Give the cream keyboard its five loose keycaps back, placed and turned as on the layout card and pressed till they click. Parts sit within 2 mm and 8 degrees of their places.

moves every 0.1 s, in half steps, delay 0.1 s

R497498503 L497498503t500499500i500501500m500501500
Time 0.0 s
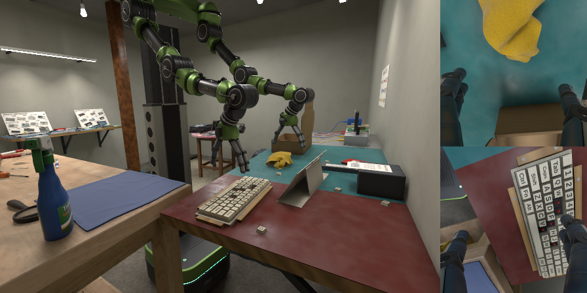C512 R507555429500600500571500430126t500425646i512574647m488574647e461468474 L584554508500600500429500570126t500575645i512426647m488426647e539468553

R505494494495500496500 L499494492497500497500t500491500i500509500m500509500
R517490480489500488500 L504490474492500491500t500488500i500512500m500512500
R521478463479502479500 L505480451487494481500t500489500i500511500m500511500
R518460452469504468500 L504466434482484472500t500489500i500511500m500511500
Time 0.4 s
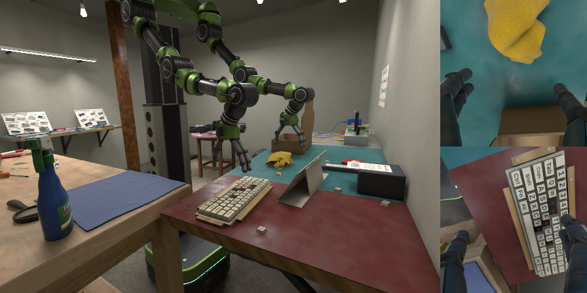C512 R509554427504600496571495430126t500425646i512574647m488574647e461469474 L585554505503600497429504570113t500566646i512436647m488436647e538469553

R497446461463508463500 L504458434481472470500t500489500i500511500m500511500
R470436482460508463500 L505458449479464472500t500489500i500511500m500511500
R449436504463508466500 L510462464480458475500t500489500i500511500m500511500
R430436527465508470500 L510464477477452478500t500489500i500511500m500511500
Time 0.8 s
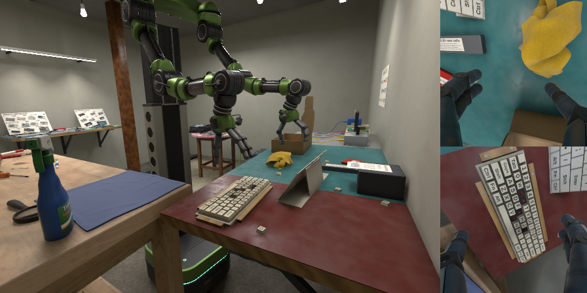C512 R509545420523594475564466431126t500425646i512574647m488574647e450480483 L587547494521597489421524556088t500553646i512448647m488448647e533473554

R412436551467508471500 L509462484476442479500t500489500i500511500m500511500
R396440572471508475500 L501464496475432484500t500489500i500511500m500511500
R392446586477506480500 L492464506475426489500t500489500i500512500m500512500
R402456587483504486500 L479466516477424496500t500488500i500512500m500512500
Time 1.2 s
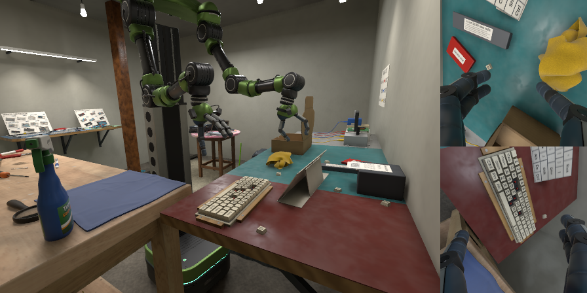C512 R494534428536583457554444437126t500425646i512574647m488574647e430492503 L588541491537592486410539521062t500540646i512461647m488461647e527479559

R414466579488504490500 L469468521476422503500t500488500i500512500m500512500
R434476565492504493500 L459474523478422510500t500487500i500513500m500513500
R450484549495502496500 L454478523480424517500t500497499i500502499m500502499
R469490534 L444482523482426524500t500491497i500507498m500507498
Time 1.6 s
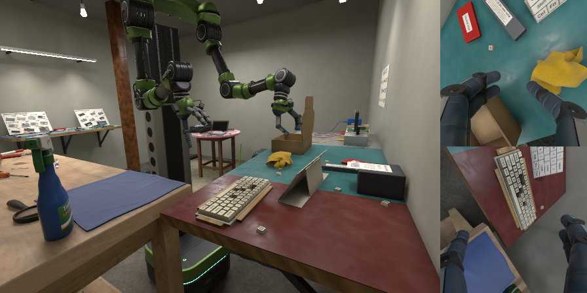C512 R480528441540577451549436440126t500425646i512574647m488574647e414495521 L583536495540591492411537474034t500526646i512475647m488475647e520485567

L436484522485426529500t500496500i500504500m500504500
L429486521487430534500t500493498i500505499m500505499
L428490517490434536500t500486495i500511497m500511497
L430492514492442538500t500499501i500502501m500502501
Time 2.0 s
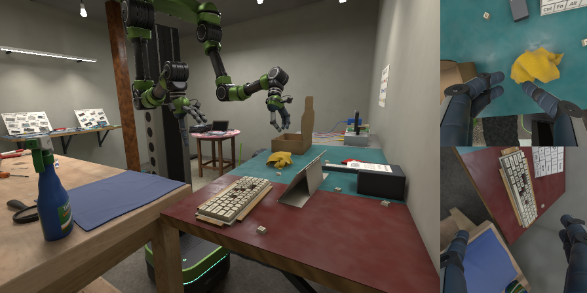C512 R477527444540577450548436440126t500425646i512574647m488574647e410495526 L572533498525597499426518435023t500520644i512479646m488479646e515489574

L436496511496452536500t500497500i500503500m500503500
L448496508497462531500t500507503i500496502m500496502
R499498502 L461500506498472524500i500498501m500498501
L475498502500482516500
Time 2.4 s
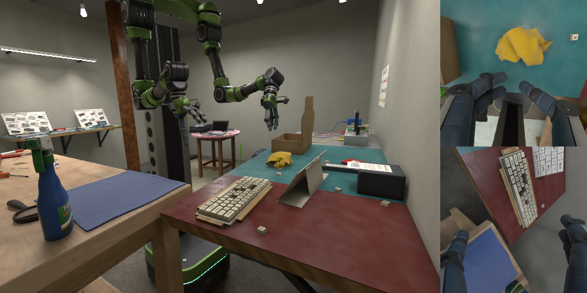C512 R477527444540577450548436440126t500425646i512574647m488574647e410495526 L561533500505600500445503416018t500517644i512482646m488482646e511491578

L486498501
L493498502500498503500
hold
hold
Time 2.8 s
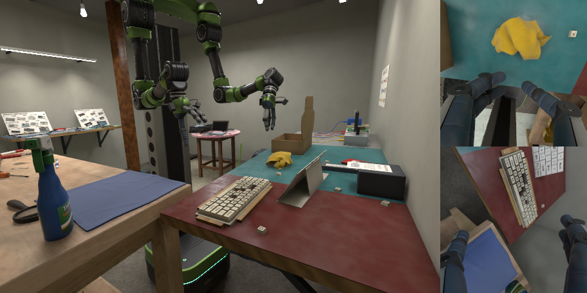C512 R477527444540577450548436440126t500425646i512574647m488574647e410495526 L558533500500600500450500413023t500520645i512481647m488481647e510491578

hold
hold
R497498503
L497498503
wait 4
B501500496
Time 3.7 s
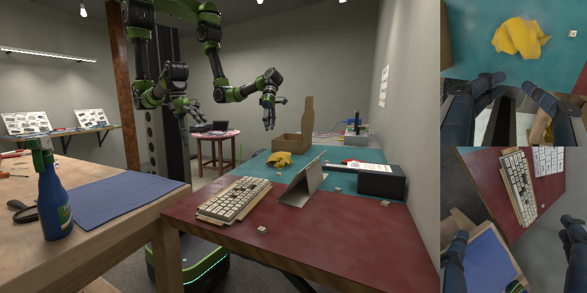C512 R477527444540577450548436440126t500425646i512574647m488574647e410495526 L558532500500600500450500413023t500520645i512481647m488481647e510491579

B504501488
B508502478
L500500500 B511503469
B514503460
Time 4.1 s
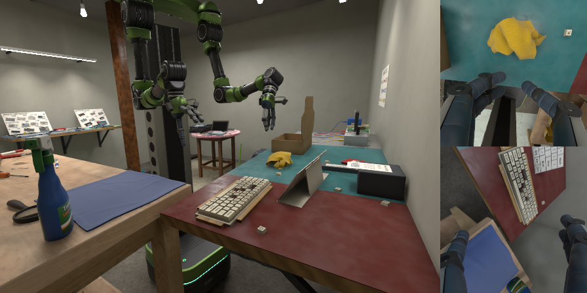C512 R474527442539577449546436439126t500425646i512574647m488574647e410495526 L557532496500600500447500415023t500520645i512481647m488481647e512491576

B516504451
B519504444
B521504437
B524505431
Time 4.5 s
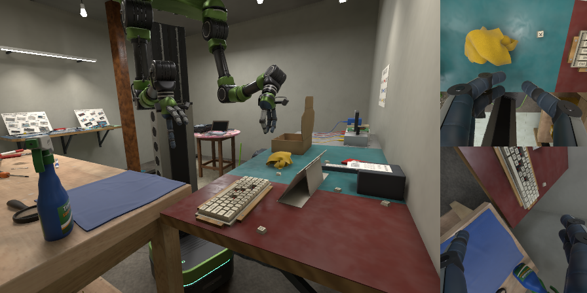C512 R462527435532577445538436433126t500425646i512574647m488574647e409495527 L552533477500600500437500423023t500520645i512481647m488481647e517491563

B526505425
R499500502 B527505421
B528505417
B529506414
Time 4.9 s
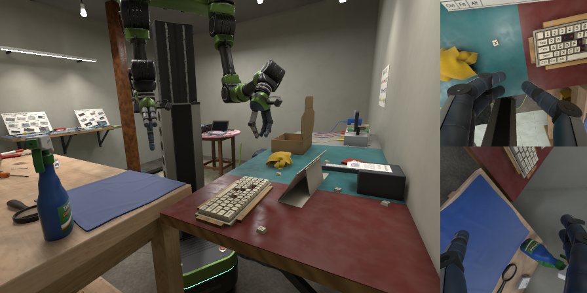C512 R444527428521577440526436428126t500425646i512574647m488574647e409495528 L540532454500600500424500435023t500520645i512481647m488481647e521491540

B530506413
B530505413
B530505414
B529505415
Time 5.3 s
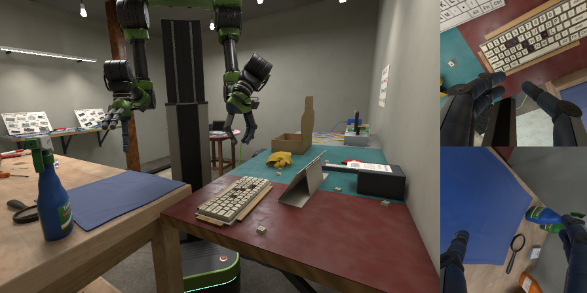C512 R415527424504577436505436423126t500425646i512574647m488574647e408495529 L514533422500600500409500458023t500520645i512481647m488481647e520491514

B528506417
B527505421
B525505426
B523505432
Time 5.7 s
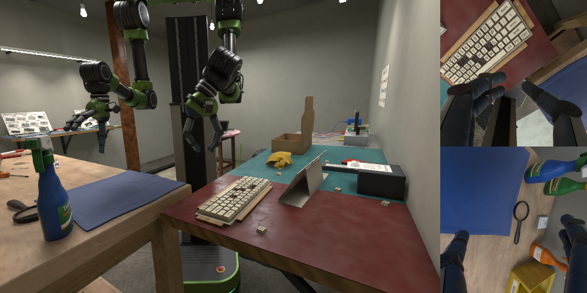C512 R390527426489577437487436424126t500425646i512574647m488574647e408495531 L486533402500600500402500481023t500520645i512481647m488481647e514491490

B521505438
B519504445
B516503452
B513503461
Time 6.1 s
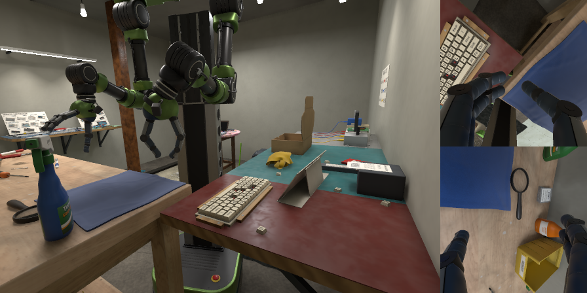C512 R372527432478577440473436428126t500425646i512574647m488574647e408495532 L461533391500600500400500499023t500520645i512481647m488481647e505491473

B510502470
B507502479
B504501488
hold
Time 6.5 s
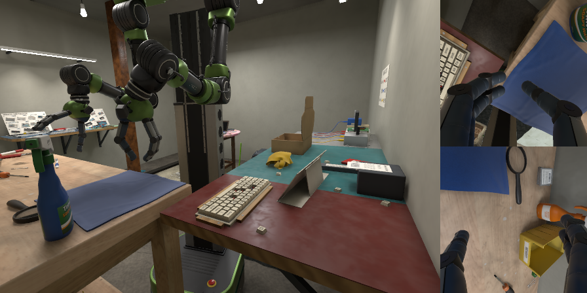C512 R363527437473577442467436431126t500425646i512574647m488574647e408495533 L448533387500600500400500508023t500520645i512481647m488481647e499491465

hold
hold
hold
hold
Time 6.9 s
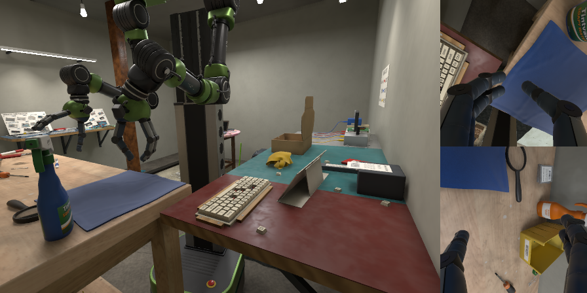C512 R362527438472577442466436431126t500425646i512574647m488574647e408495533 L447532387500600500400500509023t500520645i512481647m488481647e498491464

E502500
E515502
E540505
E574509
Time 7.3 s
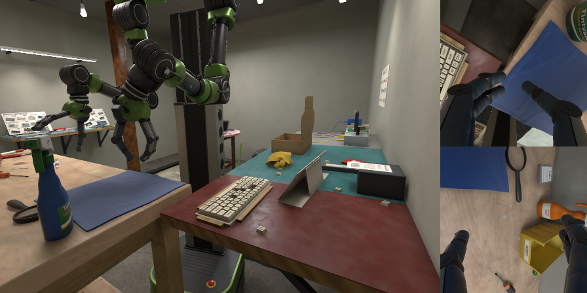C512 R362527437472577443466436431126t500425646i512574647m488574647e408495533 L447533387500600500400500509023t500520645i512481647m488481647e498491464

E607512
E634516
E652518
E659519
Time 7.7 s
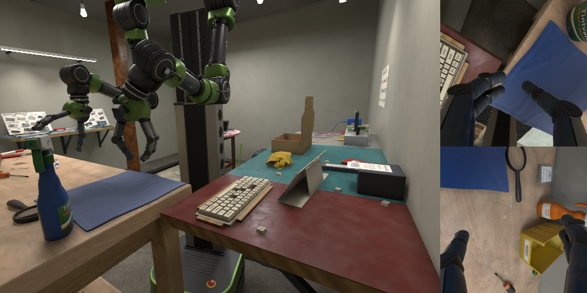C512 R362527437472577442466436431126t500425646i512574647m488574647e408495533 L447532387500600500400500509023t500520645i512481647m488481647e498491464

E655518
E640516
E614513
E581510
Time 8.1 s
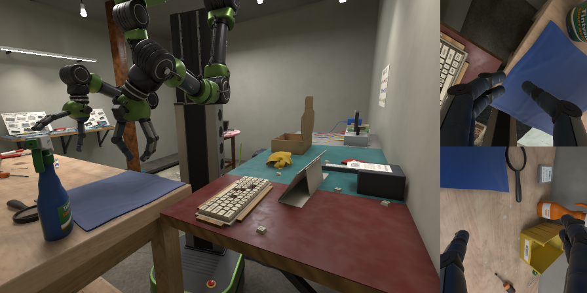C512 R362527437472577443466436431126t500425646i512574647m488574647e408495533 L447533387500600500400500509023t500520645i512481647m488481647e498491464

hold
hold
hold
hold
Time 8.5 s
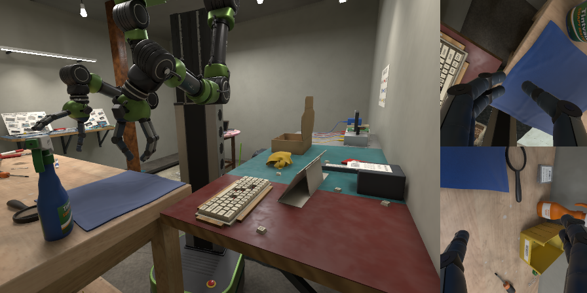C512 R362527437472577442466436431126t500425646i512574647m488574647e408495533 L447533387500600500400500509023t500520645i512481647m488481647e498491464

hold
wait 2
L519506497500490500500
L539514488502480499500
L570526478502464499500
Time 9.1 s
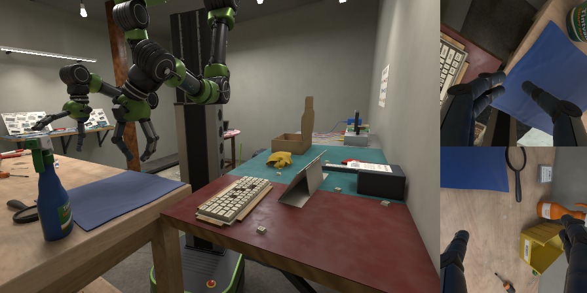C512 R362527437472577442466436431126t500425646i512574647m488574647e408495533 L448533387500600500400500508023t500520645i512481647m488481647e499491464

L595534468502452499500
L619542461502438499500
L635548456502430499500
L643554457500426497500
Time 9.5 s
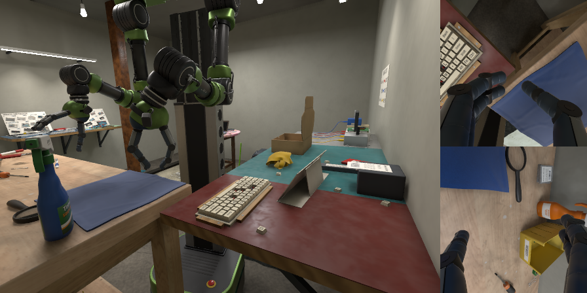C512 R362527437472577442466436431126t500425646i512574647m488574647e408495533 L462538382500600502402501482023t500520645i512481647m488481647e503492467

L646556457500426497500
L647556458500426497500
L648552456500426497500
L645546455497426497500
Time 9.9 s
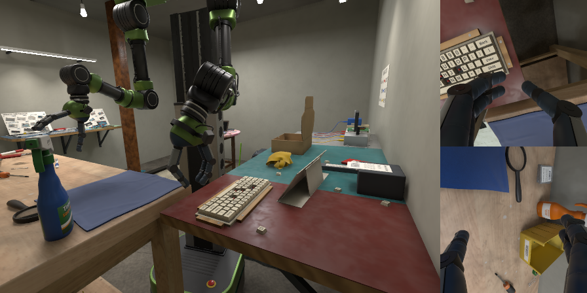C512 R362527437472577442466436431126t500425646i512574647m488574647e408495533 L487548374500600503419502442023t500520645i512481647m488481647e508493469

L639540458497428497500
L624538465496438498500
L604536471497448500500
L573534481497464500500
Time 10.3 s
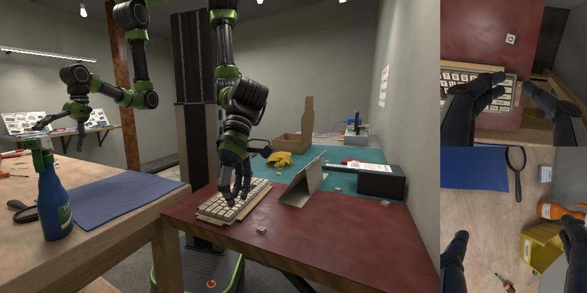C512 R362527437472577442466436431126t500425646i512574647m488574647e408495533 L511556366499600503450502413023t500520645i512481647m488481647e511492466

L545532489497478500500
L522522495496490498500
hold
L501500502499498498500
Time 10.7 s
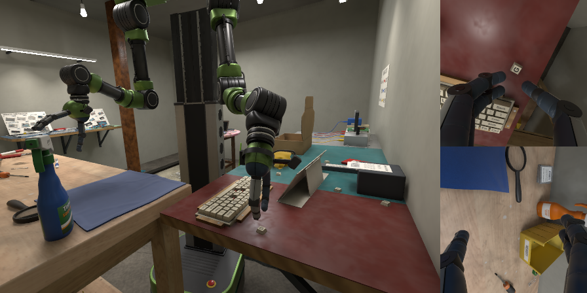C512 R362527437472577443466436431126t500425646i512574647m488574647e408495533 L521562363498600502466501406023t500520645i512481647m488481647e514492463

hold
hold
L497520500t500498501i500502500m500502500
L496540495500502500500t500499500i500502499m500502499
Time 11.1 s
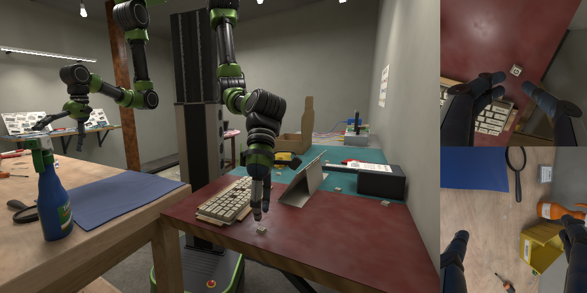C512 R362527437472577442466436431126t500425646i512574647m488574647e408495533 L521562363499600501467501406023t500520645i512481647m488481647e514492463

L497548497i500502500m500502500
L499538498t500499500
L498526501
L500516503
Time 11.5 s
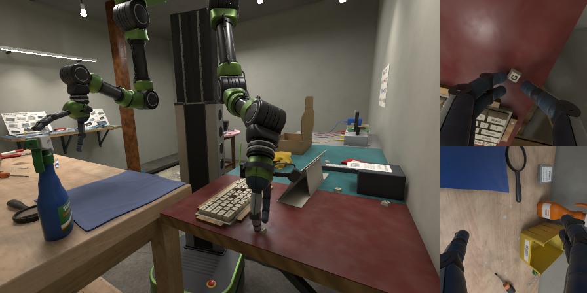C512 R362527437472577443466436431126t500425646i512574647m488574647e408495533 L521569363499600502466501406020t500519645i512482647m488482647e514491461

L500508503
hold
hold
hold
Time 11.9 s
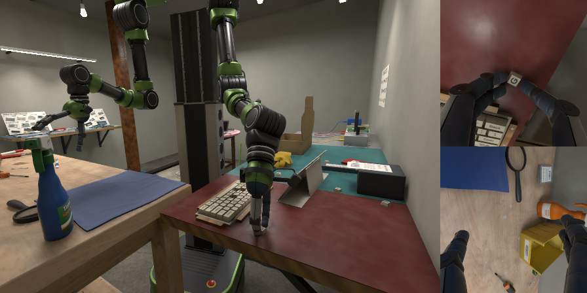C512 R362527437472577442466436431126t500425646i512574647m488574647e408495533 L521571363499600501466501406019t500518645i512483647m488483647e514491460

Lt500495500i500505500m500505500
hold
Lt500495500i500506500m500506500
Lt500495500i500506500m500506500
Lt500495500i500503500m500506500
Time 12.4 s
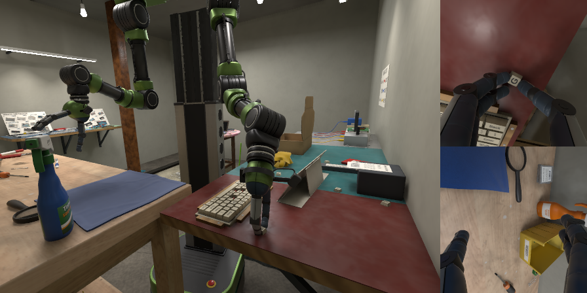C512 R362527437472577443466436431126t500425646i512574647m488574647e408495533 L521571363499600501466501406011t500514646i512487647m488487647e514491460

Lt500500499i500501500m500506500
Lt500498499i500503499m500503499
Lt500497499i500504499
L498496501t500496499i500504499
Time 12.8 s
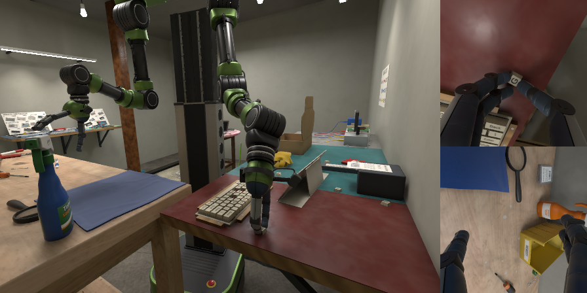C512 R362527437472577442466436431126t500425646i512574647m488574647e408495532 L521571363499600501466501406006t500514646i512488647m488493647e514491460

L498490501
L498478501
L501464502
L501464502
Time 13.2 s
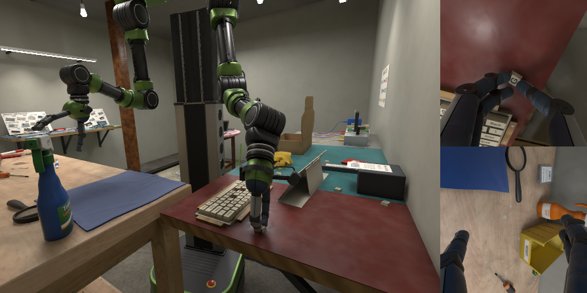C512 R362527437472577443466436431126t500425646i512574647m488574647e408495532 L521569363499600502466501406005t500513646i512487648m488494646e514491461

L500476503
L500490503
hold
hold
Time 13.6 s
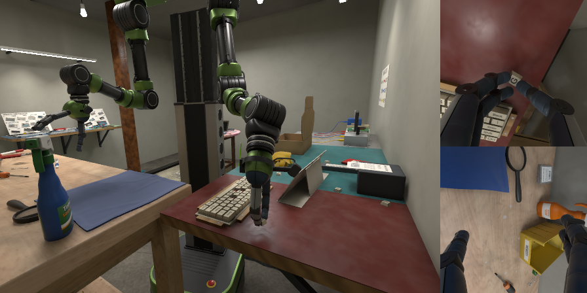C512 R362527437472577443466436431126t500425646i512574647m488574647e408495533 L521565363499600501466501406005t500513646i512487648m488494646e514491462

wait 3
L498496501
hold
L498498501
hold
hold
L498482507500504500500
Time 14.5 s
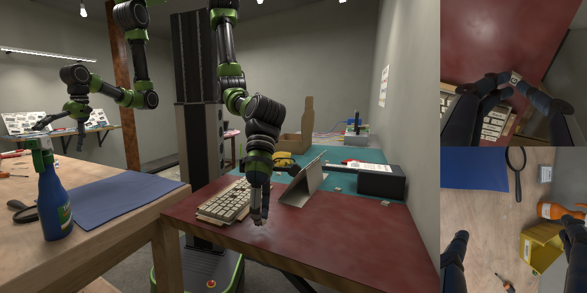C512 R362527437472577443466436431126t500425646i512574647m488574647e408495533 L521565363499600501466501406005t500513646i512487648m488494646e514491462

L499466514500510500500
L498460535500526497500
L499468558502542496500
L495480579503560495500
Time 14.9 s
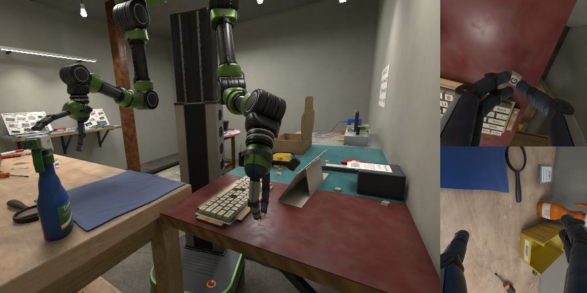C512 R362527437472577443466436431126t500425646i512574647m488574647e408495533 L520561365499600502460501408005t500513646i512487648m488494646e513492464

L494486593503572497500
L493488602503580497500
L493488607504582499500
L491494609502582499500
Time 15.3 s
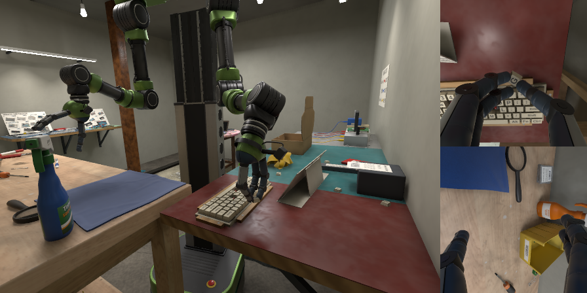C512 R362527437472577442466436431126t500425646i512574647m488574647e408495533 L520558379503600502428504430005t500513646i512487648m488494646e512494474

L490498610503580500500
L490500607501578502500
L491496599501574502500
L493496586501564502500
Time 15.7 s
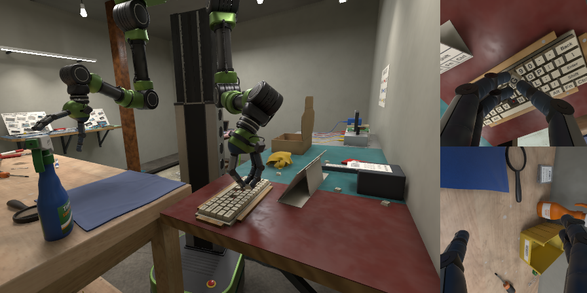C512 R362527437472577443466436431126t500425646i512574647m488574647e408495532 L518558398505600501404505472005t500513646i512487648m488494646e510495485

L495498572501554502500
L496510552501538502500
L498520535501526502500
L500518518
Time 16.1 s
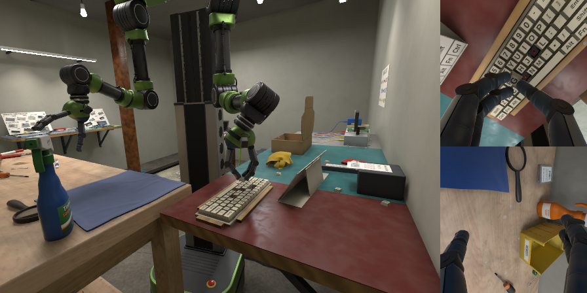C512 R362527437472577442466436431126t500425646i512574647m488574647e408495532 L517557411504600499400504506005t500513646i512487648m488494646e508495493

hold
L500502503
hold
hold
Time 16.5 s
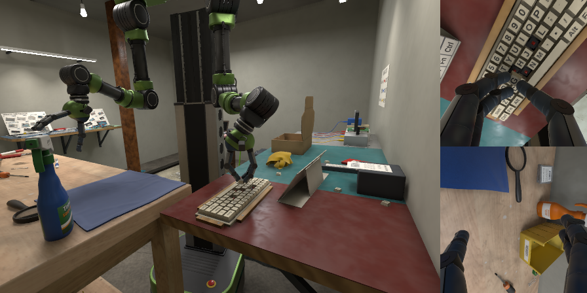C512 R362527437472577443466436431126t500425646i512574647m488574647e408495532 L517560413503600499401503511005t500513646i512487648m488494646e508495493

L501512502502500499500
L501522502
L501528502
L501524502
L500518503
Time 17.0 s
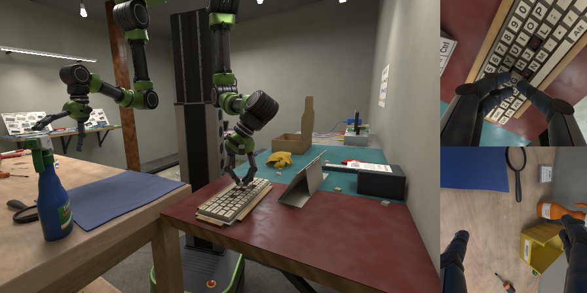C512 R362527437472577443466436431126t500425646i512574647m488574647e408495532 L517563413504600500401504511005t500513646i512487648m488494646e508495493

L500512503
L500506503
Lt500498500
Lt500499500i500501500
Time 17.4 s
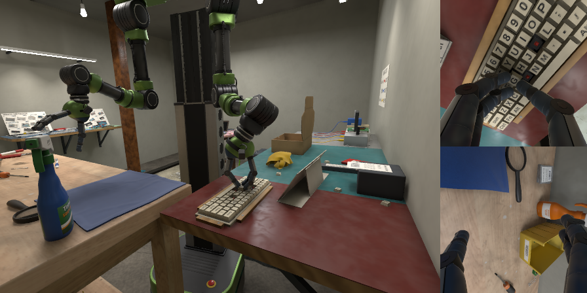C512 R362527437472577442466436431126t500425646i512574647m488574647e408495532 L517566413504600500401504511005t500513646i512487648m488494646e508495492

Lt500501500i500499500m500499500
Lt500503500i500498500m500497500
Lt500504500i500497500m500496500
Lt500505500i500496500m500495500
